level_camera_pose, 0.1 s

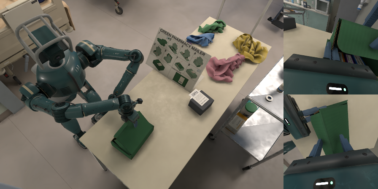R -58 1087 489, 11 99 -7, 79 -13 -60, 56. L -7 1151 551, 81 9 -58, -58 -2 -82, 2. Base. Camera 1248, 0 85 53, 100 0 0
R485772372511599493579487440056 L498788388581509442442498418002 B500500500

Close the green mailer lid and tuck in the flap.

R484772374512599492579486440056 L498788388581511442442498419000
